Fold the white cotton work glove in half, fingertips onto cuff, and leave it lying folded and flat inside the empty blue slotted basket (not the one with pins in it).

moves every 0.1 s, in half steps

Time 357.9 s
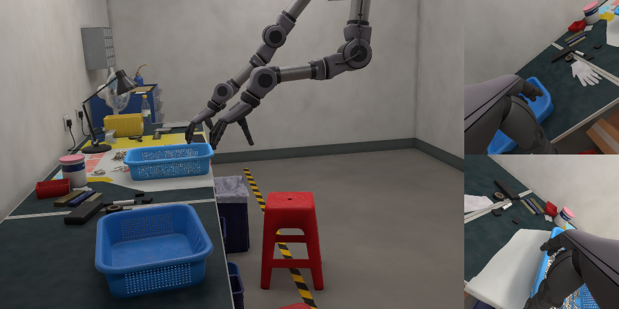C514 R462606749500600500400500491096t515488623i526605624m505606625r484606622l460602603e544504770 L496582619500600500600500510096t515512623i526395624m505394625r484394622l460398603e597522643

hold
B500501498
B500505491
B500511482
B500517472
B501522463
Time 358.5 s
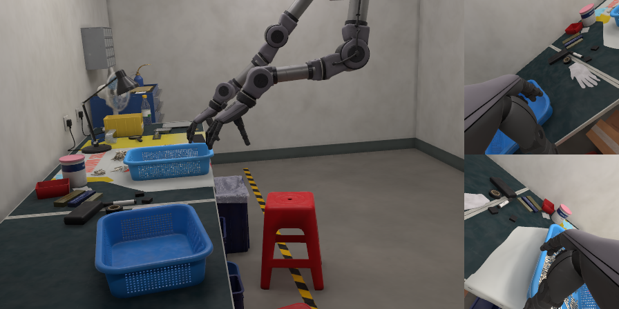C514 R465606752500600500400500495096t515488623i526605624m505606625r484606622l460602603e547504769 L492582621500600500600500505096t515512623i526395624m505394625r484394622l460398603e594522640

B501527454
B502531447
B502535440
B503540432
B503544427
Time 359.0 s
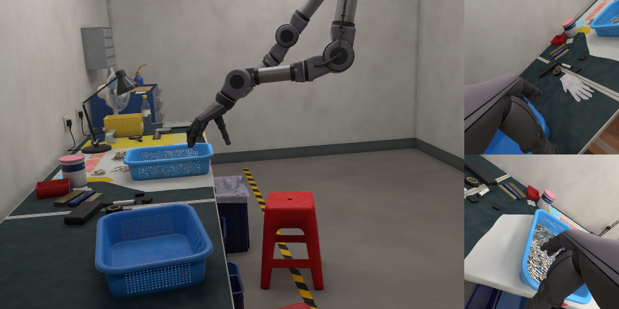C514 R473606763500600500401500513096t515488623i526605624m505606625r484606622l460602603e559504765 L478582629500600500599500488096t515512623i526395624m505394625r484394622l460398603e579522629

B503546423
B504548418
B504548417
B504550414
B504551413
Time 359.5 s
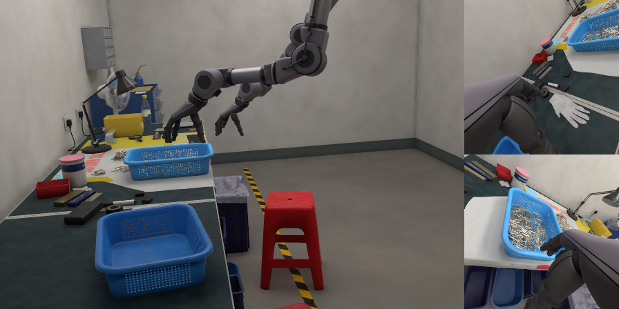C514 R493606777500600500410500543096t515488623i526605624m505606625r484606622l460602603e574504754 L456582648500600500590500457096t515512623i526395624m505394625r484394622l460398603e555522618

B504551412
B504550416
B504548418
B504545424
B503543427
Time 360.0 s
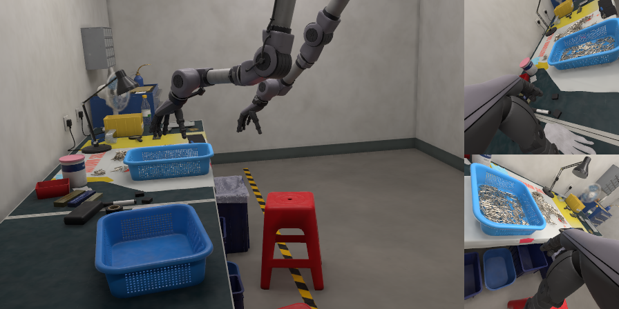C514 R516606785500600500427500568096t515488623i526605624m505606625r484606622l460602603e586504738 L442582673500600500574500432096t515512623i526395624m505394625r484394622l460398603e527522614

B503539433
B502535440
B502531446
B501527455
B501522463
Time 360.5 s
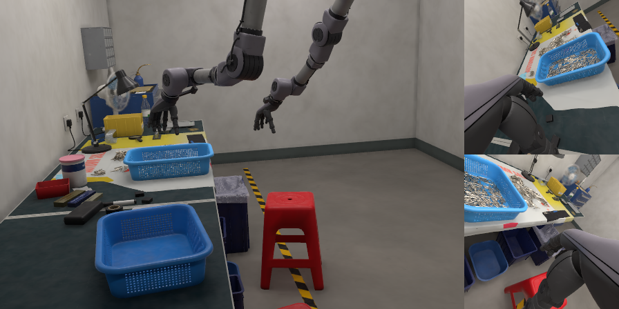C514 R531606786500600500441500581096t515488623i526605624m505606625r484606622l460602603e591504726 L437582691500600500559500419096t515512623i526395624m505394625r484394622l460398603e508522617

B500516472
B500511481
B500506490
hold
hold
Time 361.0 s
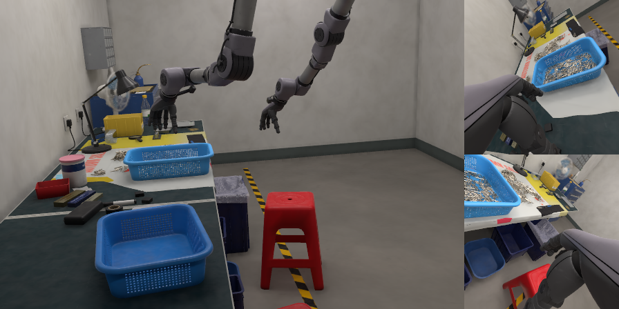C514 R537606786500600500448500585096t515488623i526605624m505606625r484606622l460602603e592504722 L436582698500600500553500415096t515512623i526395624m505394625r484394622l460398603e502522618

hold
hold
L489498479500484500500t500498501i500502501m500502500r500502500l500502501
L480496456500470500500t500495501i499505501m500506500r501506500l501504502
L474496443500462500500t500491501i499509501m500509500r501509500l501506503
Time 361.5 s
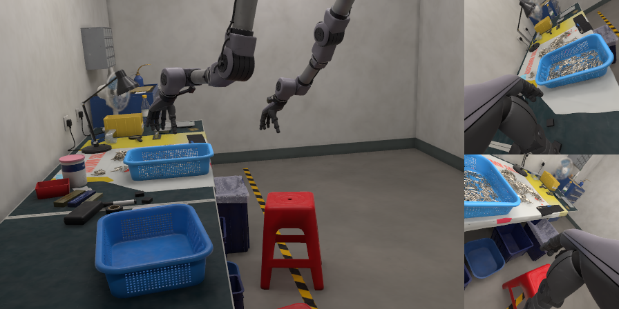C514 R537606786500600500447500585096t515488623i526605624m505606625r484606622l460602603e592504722 L435582695500600500559500419096t515511623i526396625m505395625r484395622l461399604e503522615

L473496444500462500500t500490501i499510500m500511500r501510500l501507503
L475496447500462500500t500489500i499510500m500511500r501511500l501506503
L476496446500462500500t500489500i499510500m500511500r501511500l501506503
L475496445498462501500t500489500i499510500m500511500r501511500l501507502
L474496446498462501500t500489500i499511500m500511500r501511500l502508502
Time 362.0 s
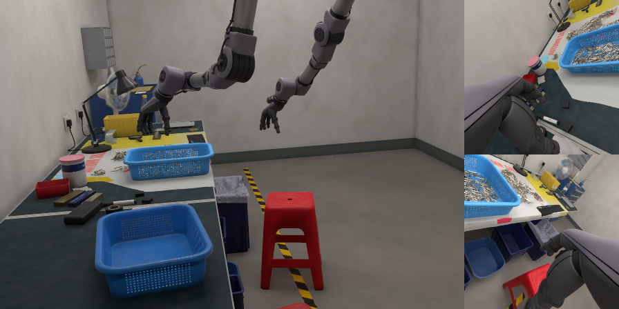C514 R537606786500600500447500585096t515488623i526605624m505606625r484606622l460602603e592504722 L427581679500600500584500446066t515494624i524413626m505413625r486413622l463410609e502521606

L474494446500462500500t500489500i499511500m500511500r501511500l502509501
L475494445500462500500t500490500i499511500m500511500r501511500l502510500
L475496445500462500500t500491500i500505500m500505500r500505500l502511500
L474496446498462501500t500498500i500505500m500505500r500505500l502509500
L474496446498462501500t500497500m500503500l501504500
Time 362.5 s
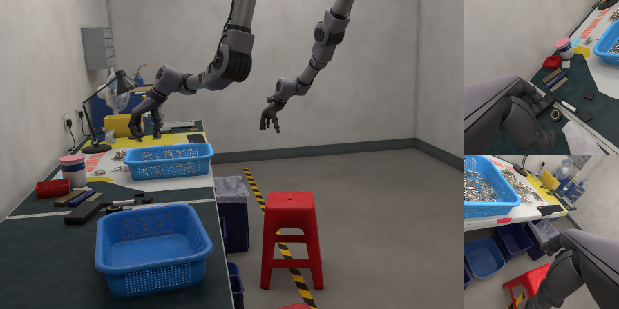C514 R537606786500600500447500585096t515488623i526605624m505606625r484606622l460602603e592504722 L421580665500600500597500478039t515480625i523426626m505426625r487425622l466425610e500520600

L476496449500464500500m500501500l500502500
L485498467500478500500t500491498i500506499m500502499l500501500
Lt500498500i500501500m500501500
L500500500
hold
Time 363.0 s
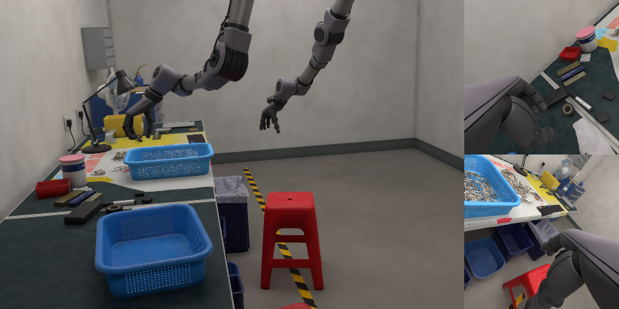C514 R537606786500600500447500585096t515488623i526605624m505606625r484606622l460602603e592504722 L417579658500600500600500494031t515475624i522431625m505429625r487428622l467428610e498519597

hold
R500506500e500506500 L500506500i500499500
R500516500e500516500 L500516500e501516502
R500528500e500528500 L500528500e501528502
R500538500e496532505 L501538502e501538502
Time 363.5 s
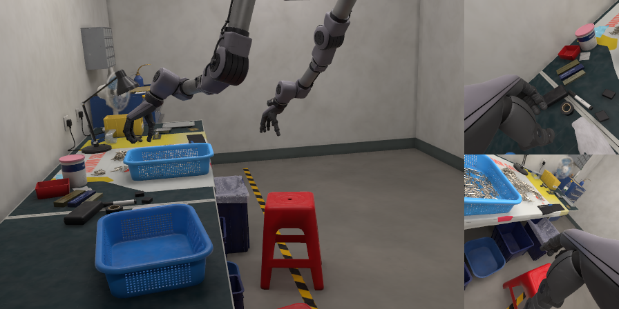C514 R537610786500600500447500585096t515488623i526605624m505606625r484606622l460602603e592507722 L417583658500600500600500494034t515478625i523428626m505429625r487428622l467428610e498522597

R498548501e488528515 L500548500e502544503
R498558501e488532512 L500556500e502548503
R498556501e494540506 L500554500e502548503
R499554503e500546500 L502550499e501546502
R498552504e500548500 L500548500e500548500
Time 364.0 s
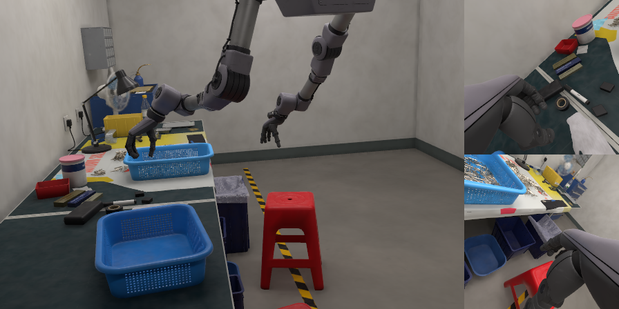C514 R537624785500600500448500585096t515488623i526605624m505606625r484606622l460602603e590517724 L417597658500600500600500494034t515478625i523428626m505429625r487428622l467428610e498534598

R499554503e500546500 L500546500e501546502
R498552504e500546500 L500546500e501546502
R498552504e500546500 L500546500e500546500
R498550504e502546499 L500544500e500546500
R498552504e502548499 L500548500e501546502
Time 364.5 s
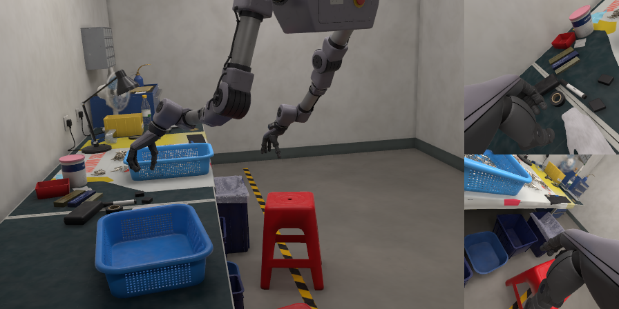C514 R537636785500600500448500585096t515488623i526605624m505606625r484606622l460602603e590529724 L417609658500600500600500494034t515478625i523428626m505429625r487428622l467428610e498546598

R499554503e502548499 L500550500e501548502
R499554503e500548500 L500550500e501548502
R498550504e500546500 L500544500e500546500
R498550504e500546500 L499546498e500546500
R498552504e500546500 L499548498e500546500
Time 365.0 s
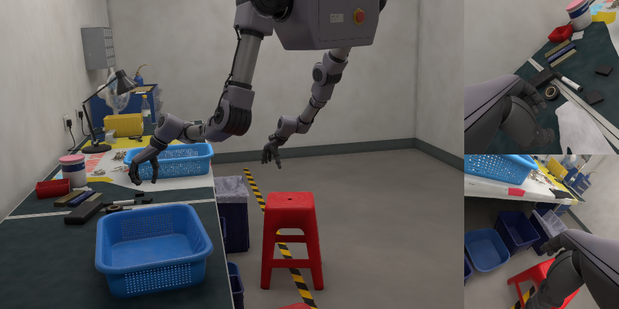C514 R537648785500600500448500585096t515488623i526605624m505606625r484606622l460602603e590542724 L417622658500600500600500494034t515478625i523428626m505429625r487428622l467428610e498559597

R499550503e502548499 L500546500e500546500
R498540504e512560488 L500536500e499546498
R498528504e516552483 L500524500e498534497
R500514500e508528490 L500512500
hold
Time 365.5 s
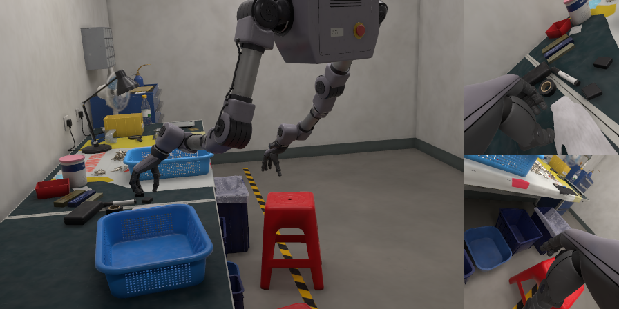C514 R537656786500600500447500585096t515488623i526605624m505606625r484606622l460602603e592554722 L417628658500600500600500494034t515478625i523428626m505429625r487428622l467428610e498568597

hold
hold
L502502499
hold
L484512508500498500500
L458528519
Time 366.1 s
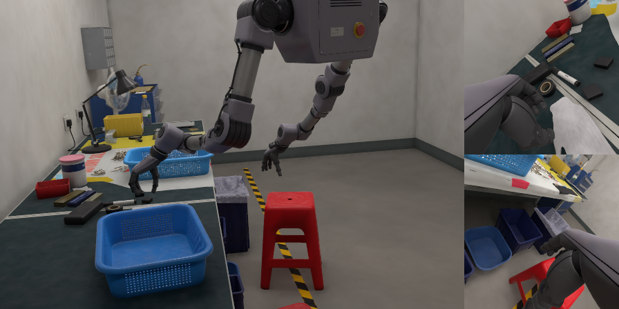C514 R537656785500600500447500585096t515488623i526605624m505606625r484606622l460602603e592554722 L415630659500600500600500495034t515478625i523428626m505429625r487428622l467428610e497568598

L443544526500498500500
L445554525
L459560518500498500500
L471562513
L482552509
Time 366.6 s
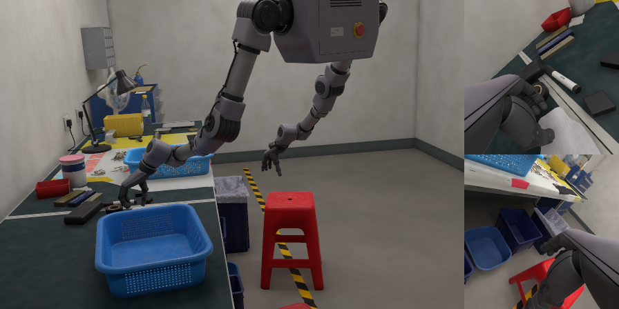C514 R537656786500600500447500585096t515488623i526605624m505606625r484606622l460602603e592554722 L404644664501600500600499496034t515478625i523428626m505429625r487428622l467428610e489567615

L493542504
L498526501
L501516497t501499500
Lt502497500
Lt503495500
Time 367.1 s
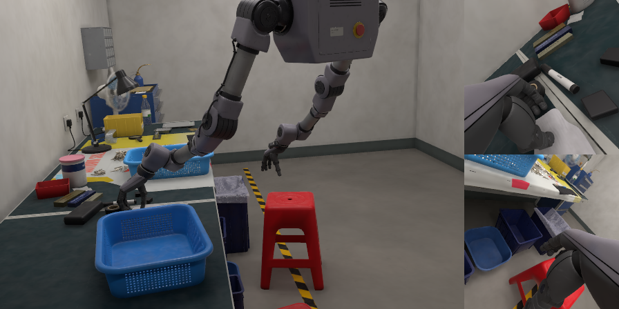C514 R537656786500600500447500585096t515488623i526605624m505606625r484606622l460602603e592554722 L402647665501600500600499496038t513481624i523428626m505429625r487428622l467428610e487566620

Lt503497500i500501500
L506512494t502498500i500504500m500504500r500504500l501503500
L506506494t502493499i500503499m500501499r501507500l501506500
Lt503488498i500505498m500502499l501506500
L504504495t503482497i499507498m500503499r500504500l501504500
L502504496t503481496i499507498
